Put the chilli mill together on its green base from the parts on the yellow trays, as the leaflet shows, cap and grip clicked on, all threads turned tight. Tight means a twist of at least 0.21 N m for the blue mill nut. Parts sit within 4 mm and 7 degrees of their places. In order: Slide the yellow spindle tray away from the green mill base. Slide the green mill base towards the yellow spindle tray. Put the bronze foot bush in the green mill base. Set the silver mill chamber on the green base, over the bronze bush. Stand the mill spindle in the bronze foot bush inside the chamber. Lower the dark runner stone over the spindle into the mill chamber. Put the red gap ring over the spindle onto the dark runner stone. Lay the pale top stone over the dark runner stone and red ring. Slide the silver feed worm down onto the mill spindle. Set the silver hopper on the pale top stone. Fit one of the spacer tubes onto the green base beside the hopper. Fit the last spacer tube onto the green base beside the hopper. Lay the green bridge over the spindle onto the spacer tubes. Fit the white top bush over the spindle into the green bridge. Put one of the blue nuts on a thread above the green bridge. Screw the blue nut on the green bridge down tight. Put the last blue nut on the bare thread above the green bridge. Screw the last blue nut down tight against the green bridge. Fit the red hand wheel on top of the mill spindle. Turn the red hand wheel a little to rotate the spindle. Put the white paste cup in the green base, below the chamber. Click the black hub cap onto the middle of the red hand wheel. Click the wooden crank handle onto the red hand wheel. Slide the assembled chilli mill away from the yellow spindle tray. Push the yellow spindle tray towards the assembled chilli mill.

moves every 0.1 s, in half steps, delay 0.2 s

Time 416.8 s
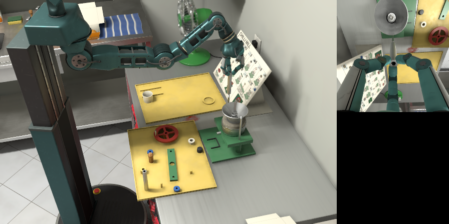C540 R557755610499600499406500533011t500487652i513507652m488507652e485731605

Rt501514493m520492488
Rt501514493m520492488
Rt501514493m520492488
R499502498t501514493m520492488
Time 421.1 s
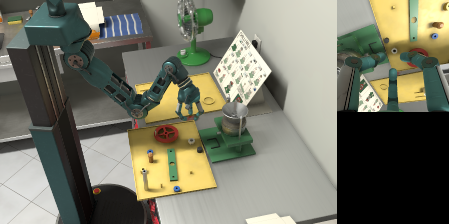C540 R508785569507600498419507558034t500475652i522513653m478513652e451785583

R410522440496522495500
R412526440497524499500
R413526437498526501500
R420528431502528506500
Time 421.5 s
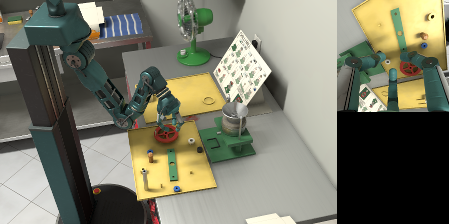C540 R489789557513599495429513569034t500475652i522513653m478513652e436792579

R428530424505530509500
R438530417505532511500
R449530411506532513500
R461528408508530512500
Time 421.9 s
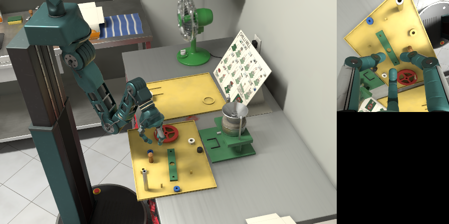C540 R473795542509600495444509582034t500475652i522513653m478513652e426795575

R471526408507526510500
R482526430504518507500
R488528456501510502500
R496518480498504501500
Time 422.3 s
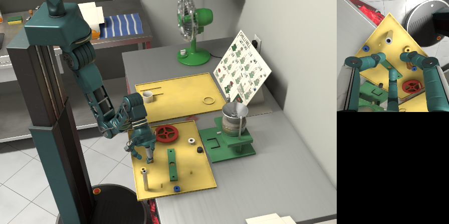C540 R465801524501600500461500592034t500475652i522513653m478513652e426794567

hold
hold
hold
hold
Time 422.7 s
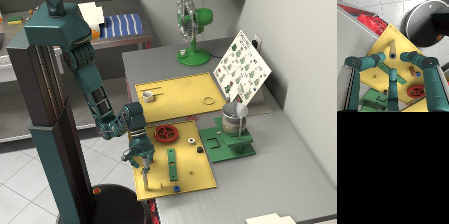C540 R464804520500600500464500593034t500475652i522513653m478513652e425794567

hold
R500518500
R500534500
R499540503
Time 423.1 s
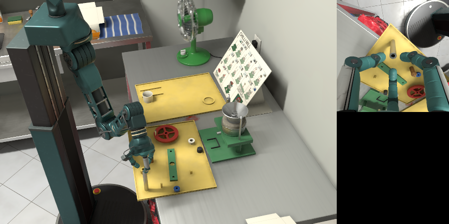C540 R464804520500600500464500593034t500475652i522513653m478513652e424794568

R500534500
R500522500
hold
hold
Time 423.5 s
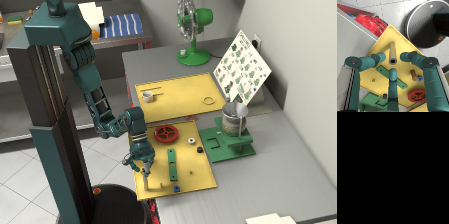C540 R464812520500600500464500593034t500475652i522513653m478513652e421796571

Rt500502500i497498500m502499500
Rt500505500i495497500m504498500
hold
Rt500505500i495497500m504498500
Rt500505500i495497500m504498500
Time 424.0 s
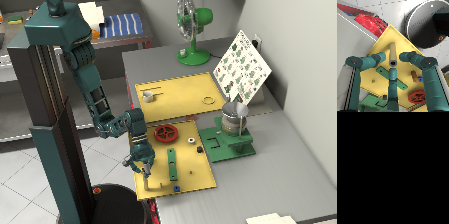C540 R464812520500600500464500593028t500478652i519511653m480511652e421796571

Ri495497500m504498500
Rt500505500i495497500m504498500
Rt500505500i495497500m504497500
Rt500501500i498499499m501500500
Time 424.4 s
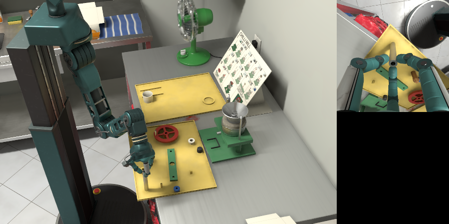C540 R464812520500600500464500593017t500483652i513508653m485509653e421796571

Rt500505497i491495495m508495496
R500502500t500511493i484491489m516491490
Rt500516491i479488486m521488486
Rt500515492m520489487
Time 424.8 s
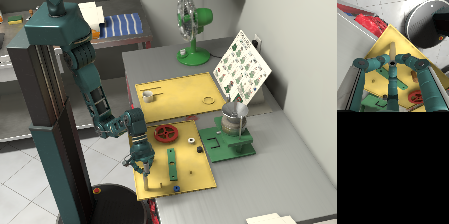C540 R464812520500600500464500593013t500485652i512507653m486508653e421796571

Rm519489488
hold
hold
R500484500
R500468500
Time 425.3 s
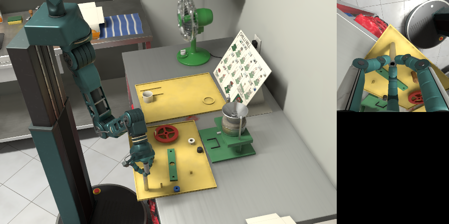C540 R464812520500600500464500593012t500486651i511506652m487508652e420796571

R500452500
R500444500
R500448500
R500462500
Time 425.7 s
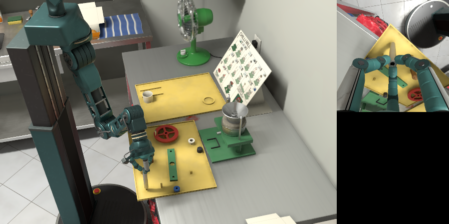C540 R464805520500600500464500593012t500486651i511506652m487508652e425794567

R500480500
hold
R501498502
hold
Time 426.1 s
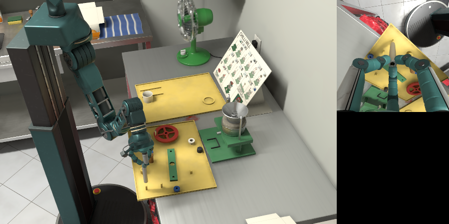C540 R464798520500600500464500593012t500486651i511506652m487508652e428792565

B499500500
B492500500
B480500500
B465500501
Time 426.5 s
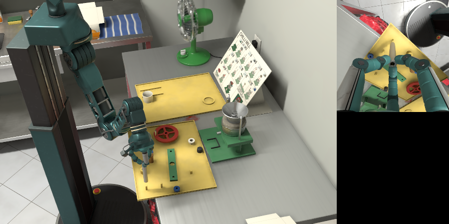C540 R464798520500600500464500593012t500486651i511506652m487508652e427792565

B452500501
B443500501
B438500501
B437500501
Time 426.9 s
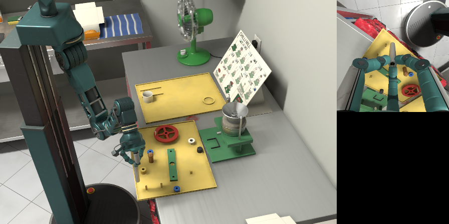C540 R449798522499600500464500593012t500486651i511506652m487508652e409792567

B440500501
B447500500
B458500500
B472500500
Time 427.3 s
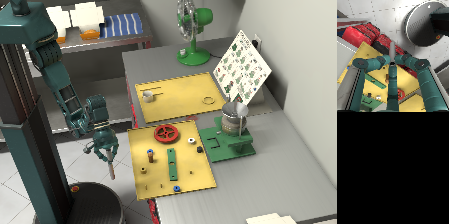C540 R424798525500600500464500593012t500486651i511506652m487508652e385792570

B487500500
B497500494
B501500483
B501500469
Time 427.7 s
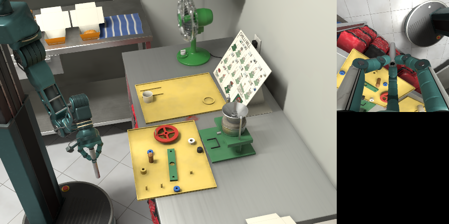C540 R413798526500600500464500593012t500486651i511506652m487508652e377792571

R495498497 B501500456
B500500445
R495498498499502498500 B500500436
B500500429
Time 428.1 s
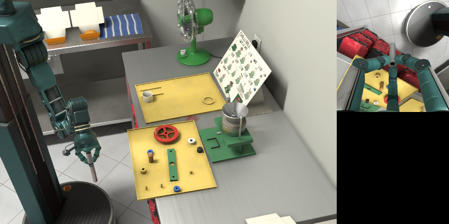C540 R407798519500600500472500596012t500486651i511506652m487508652e374792566

B500500423
B500500419
R497500499 B500500418
B500500419
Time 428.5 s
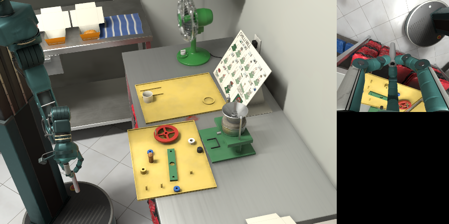C540 R390798505500600500494500600012t500486651i511506652m487508652e367792558

B500500423
B500500428
B500500436
R502500501 B500500445
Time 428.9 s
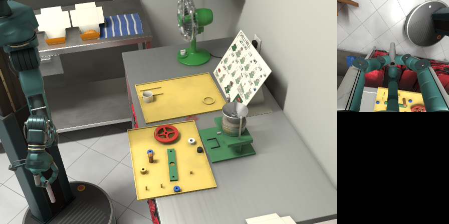C540 R367798494500600500516500599012t500486651i511506652m487508652e357792551

R502500501 B501500456
B500500468
B500500481
B501500494
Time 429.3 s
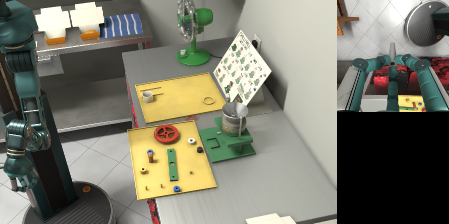C540 R351798490500600500531500595012t500486651i511506652m487508652e351792548

R503498502 B508500500
B518500502
B529500501
B540500500
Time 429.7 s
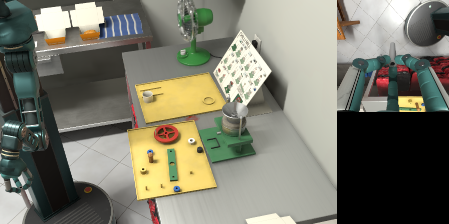C540 R350798489500600499533501594012t500486651i511506652m487508652e353792546

B549500500
B557500500
B562500501
B567500501
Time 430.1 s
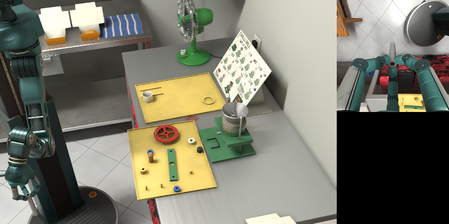C540 R363798476500600499533501595012t500486651i511506652m487508652e366792532

B570500501
B572500501
B572500501
B569500501
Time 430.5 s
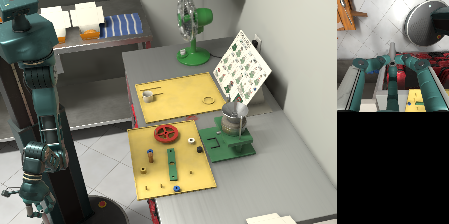C540 R382798456500600499532501595012t500486651i511506652m487508652e385792511

B565500501
B558500501
B551500501
B543500500
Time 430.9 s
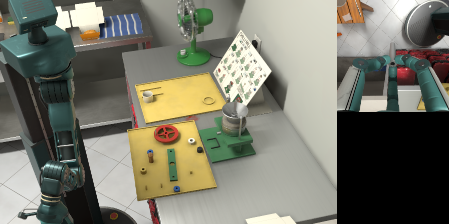C540 R402798436500600500532500595012t500486651i511506652m487508652e404792492

B533500500
B522500500
B511500500
B503500506
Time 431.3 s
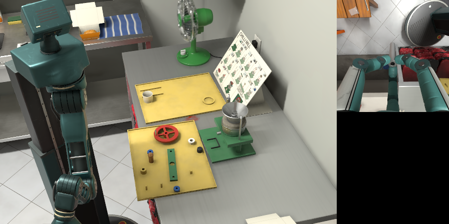C540 R414798424500600500532500595012t500486651i511506652m487508652e414792481

B500500520
B499500538
R503500499500498500500 B500500554
B500500564
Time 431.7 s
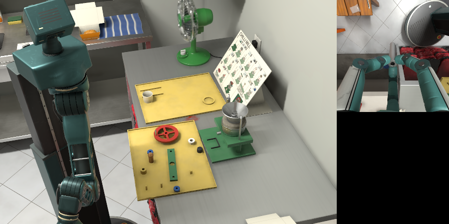C540 R417798424500600499529500596012t500486651i511506652m487508652e417792482

R506500499 B500500570
B500500569
B500500564
B500500552
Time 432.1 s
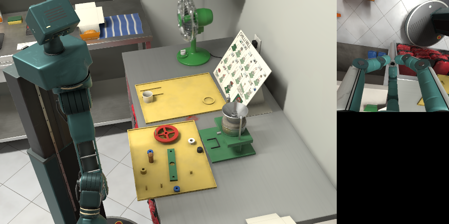C540 R437798429500600500510500599012t500486651i511506652m487508652e426792487

R499500498 B500500537
B500500519
R497500500
R497500500
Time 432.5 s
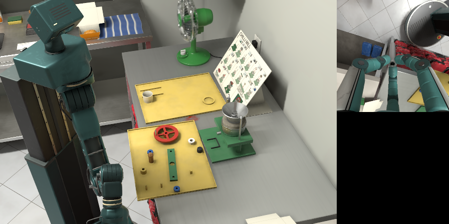C540 R450798436500600500496500600012t500486651i511506652m487508652e430792490

hold
hold
hold
hold
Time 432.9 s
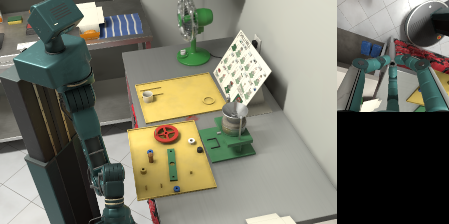C540 R450798436500600500496500600012t500486651i511506652m487508652e430792490

E511500
E536500
E570500
E603500
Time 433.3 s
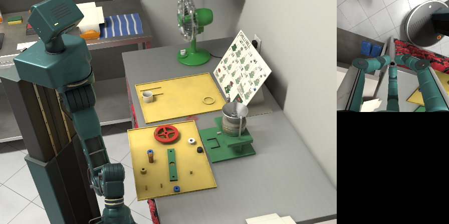C540 R450798436500600500496500600012t500486651i511506652m487508652e430792490

E628500
E639500
E635500
E616500
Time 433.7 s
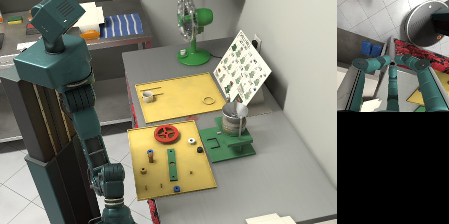C540 R450798436500600500496500600012t500486651i511506652m487508652e430792490

E583500
hold
Ri481488487m518489489
Ri481487487
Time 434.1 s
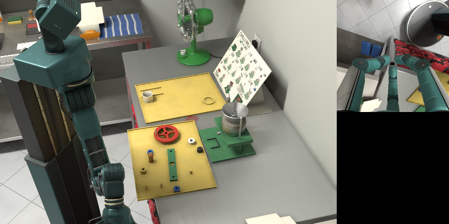C540 R450798436500600500496500600012t500486651i511506652m487508652e430792490

Ri481487487
Ri481487487
Ri481487487
Ri481487487
R510496501500498500500i481487487
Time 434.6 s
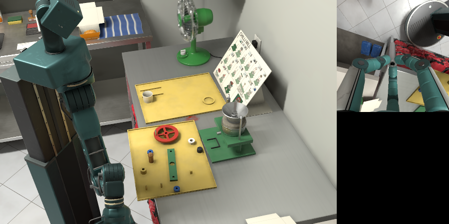C540 R450798436500600500496500600012t500486651i511506652m487508652e430792490

R532490500500490500500i481487487
R559482500500482500500i481487487
R585476502500476500500i481487487
R602470509500474500500i481487487
R606468515500472500500i481487487
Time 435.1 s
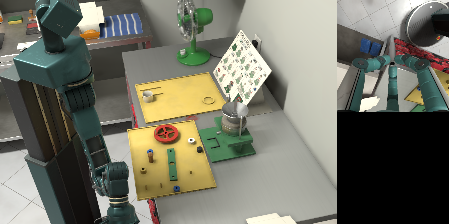C540 R458796436500600500488500599012t500486651i511506652m487508652e436790487

R607468521500470500500i481487487
R604470529501470498500i481487487
R602470534501472498500i481487487
R601472540501474498500i481487487
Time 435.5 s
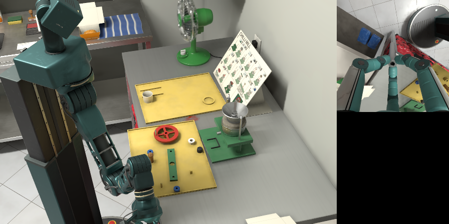C540 R480790439499600500468500595012t500486651i511506652m487508652e449784485

R601472545498474499500i481487487
R598472550499474497500i481487487
R596472555501472498500i481487487
R592472561501474498500i481487487
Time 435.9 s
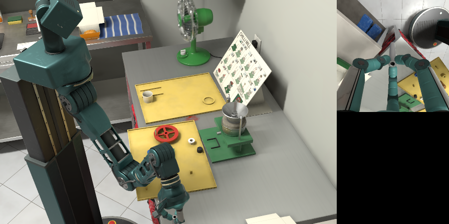C540 R501784448500600499450500587012t500486651i511506652m487508652e461778488

R588472566500474500500i481487487
R585472569500474500500i481487487
R581474574501474498500i481487487
R578474577501476498500i481487487
